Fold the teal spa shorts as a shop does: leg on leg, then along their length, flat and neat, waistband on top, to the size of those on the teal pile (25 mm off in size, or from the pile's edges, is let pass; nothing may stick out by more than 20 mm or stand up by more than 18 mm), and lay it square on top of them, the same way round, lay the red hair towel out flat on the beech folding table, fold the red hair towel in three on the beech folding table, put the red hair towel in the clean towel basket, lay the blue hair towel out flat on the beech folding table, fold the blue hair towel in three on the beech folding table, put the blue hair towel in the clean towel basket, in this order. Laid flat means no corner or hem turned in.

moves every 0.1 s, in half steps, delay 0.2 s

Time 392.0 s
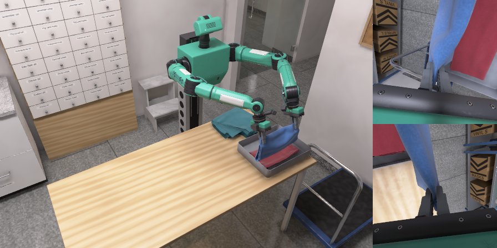C538 R604775554519593468549463421007e508717613 L657774587520593468451538579009e651722699

B502510500
B501505501
hold
hold
hold
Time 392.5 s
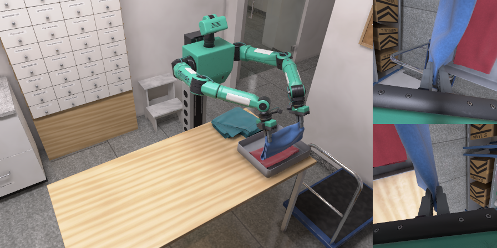C538 R611775557519593468549463421007e515717615 L664774590520593468451538579009e658722702

hold
hold
hold
R503498505 L506498506
R511500508500500500500 L511500508500500500500
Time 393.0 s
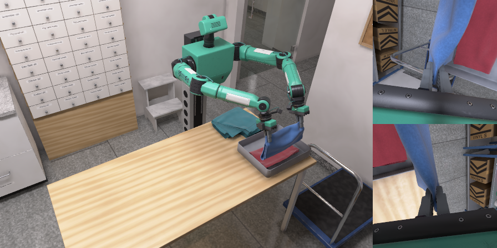C538 R611775557520593468549463421007e515717615 L664774590520593468451538579009e658722702

R517504511 L517504511
R518504513 L520506512
R518506513497500499500 L521506514499500498500
R520506512 L520506512
R521510514 L521510514497500499500
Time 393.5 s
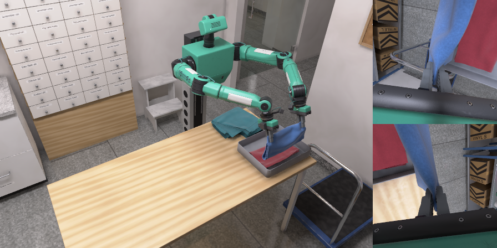C538 R614776559520593468549462421007e518718616 L667775591520593468451538579009e660723703

R520512512499500498500 L524514515
R520518512497500499500 L522518515
R518520513497500499500 L518520513499500498500
R517526514497500499500 L517526514496500497500
R514530513496500497500 L517532514
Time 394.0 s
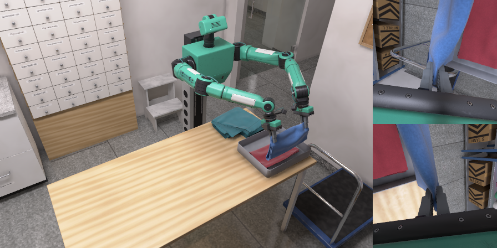C538 R620780561521592466548460422007e523719617 L673779594521592466452540578009e664725707

R512538514 L514538513497500499500
R509544513497500499500 L511542512497500499500
R506544511497500499500 L506544511496500497500
R500540509496500497500 L501540511
R493538513 L494538514
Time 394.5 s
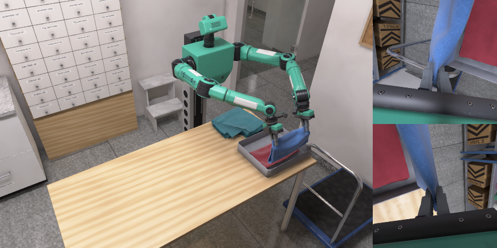C538 R624790564522591464547458423007e526724618 L678789597522591464453542577009e668729711

R487538518 L487536518497500499500
R484536525499498498500 L484536525
R481534528 L482534530499500498500
R481534528 L481534528499500498500
R481534528 L481532528
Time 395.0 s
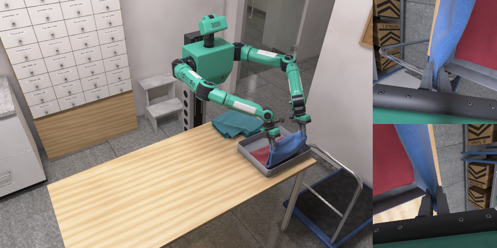C538 R623801568523589462547455424007e524727616 L677800601523589462453545576009e671733714

R480532527 L483532527
R481530528 L481530528
R482530530e497502499 L482530530
R480530531e499504498 L481528533501500502500
R480528531501500502500 L480528531
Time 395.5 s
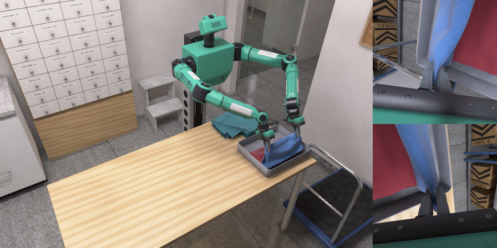C538 R619810575524589462547455424007e519729614 L672809608524589461453545576009e674736719

R479528532 L480528531e505508504
R479528529 L479528529503500501500
R481528528 L481526528
R483528527503500501500 L483528527
R484524525 L485524526
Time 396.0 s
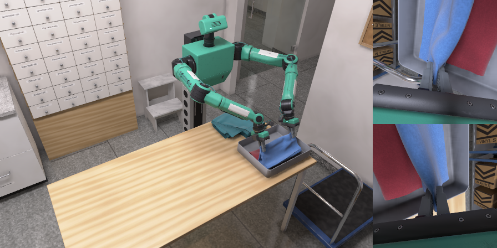C538 R614818582523590462547455424007e517728613 L667817615523590462453544576009e677737723

R485522522 L485522524
R486522521501500502500 L486520521503500501500
R487518518 L487518518
R487516518 L489516517
R489514517 L491514516
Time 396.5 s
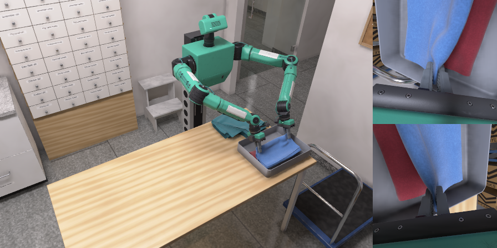C538 R610825588523590463547457423007e515731613 L664824622523590463453543577009e678740725

R491514514 L491512514
R492512511503500501500 L490510512
R492508511 L492510511
R495502507
R497500504 L497500504
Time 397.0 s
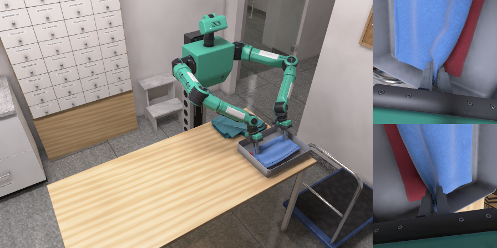C538 R608829592522590463547457423007e515733612 L662828625522590464453543577009e679742727

hold
hold
R498498501500500500540 L498498501501500502540
R498498501500500500540 L498498501500500500540
R498498501500500500540 L499498503500500500540
R499498503500500500530 L499498503500500500530
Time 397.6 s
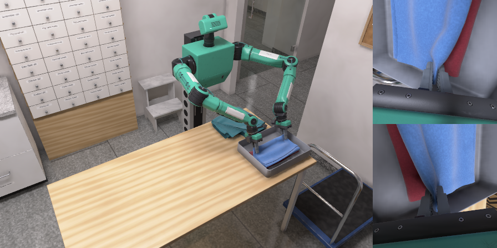C538 R608830593522591464547458423019e514733612 L661829626522591464453542577018e679742727

L498496501
hold
hold
hold
hold
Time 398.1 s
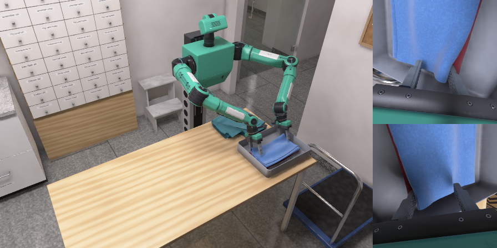C538 R608830593522591464547458423070e515733612 L661829626522591464453542577057e679742727

R496496502 L497498504
R496496505 L496498505503500501500
R494496506503500501500 L495496507
R493494508504500503500 L495494507504500503500
R493492508505500504500 L496492509505500504500
R494488510506500503500 L493488508506500503500
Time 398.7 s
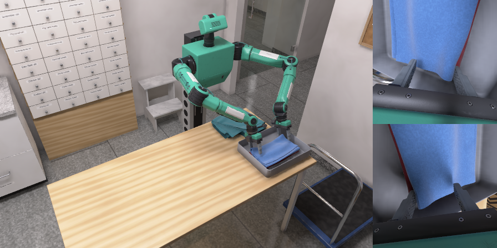C538 R607830593522591465548459422070e514733612 L661829626521591465453541578069e679742727

R496482509509500504500 L493482508509500504500
R495474507510500506500 L493472508510500506500
R493466508511500508500 L493464508511500508500
R493458508514500509500 L493458508513500507500
R493452508514500509500 L493452508514500509500
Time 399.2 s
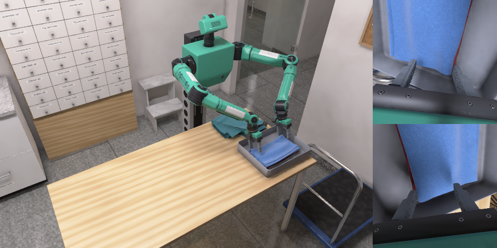C538 R606826595518594471549466420070e513731612 L659825628518594471451534580069e679740727

R491448509513500507500 L493446508514500509500
R492442511513500507500 L494440510514500509500
R492438511512500510500 L492438511513500507500
R492434511511500508500 L492436511513498507500
R491436514511500508500 L492436511511500508500
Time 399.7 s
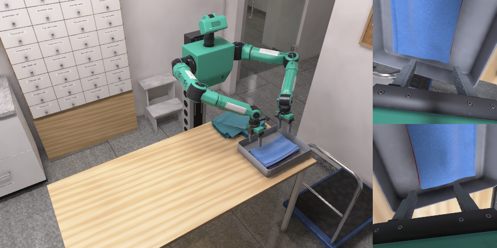C538 R605814597511598483551479417070e511726612 L658812630510598483449520584069e679734727

R490438515510500506500 L491436514510500506500
R489442517509500504500e500474504 L489440517509500504500e496470500
R487444518507500505500 L487444518506500503500
R487450518507500505500 L486450521506500503500
R490458519 L487458518506500503500
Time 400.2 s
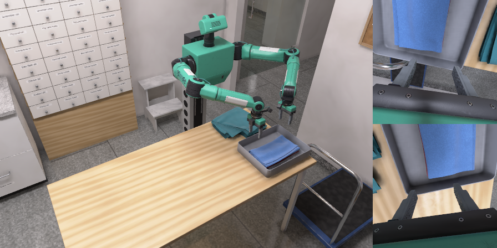C538 R603797601505600492552490415070e510718613 L656796633505600492448509585069e679726727

R489464517504500503500 L490462515
R489468513 L491470514504500503500
R490474512503500501500 L491474514
R494486510 L493484508
R497494504
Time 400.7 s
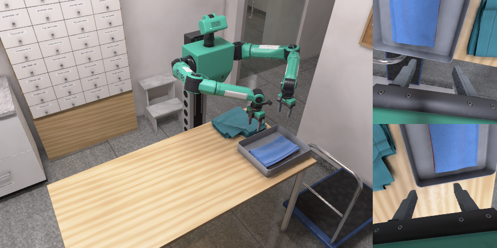C538 R600787605502600496552495415070e507713614 L654786638502600496448504585069e679721730

hold
hold
L499498503
hold
hold
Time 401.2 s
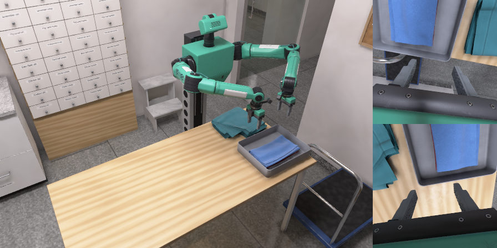C538 R600785606502600497552496415070e507712614 L653784638502600497448504585069e679721730

L498498501
hold
hold
hold
hold
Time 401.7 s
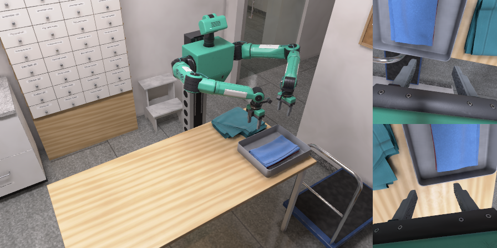C538 R600785606502600497553496415070e507712614 L653784639502600497448504585069e679721730

hold
hold
hold
hold
hold
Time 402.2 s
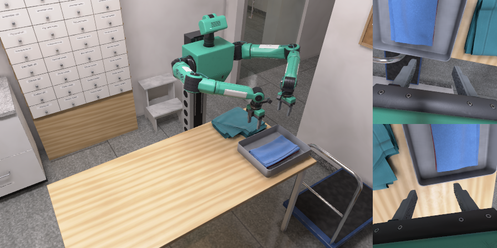C538 R600785606502600497553496415070e507712614 L653784639502600497448504585069e679721730

done
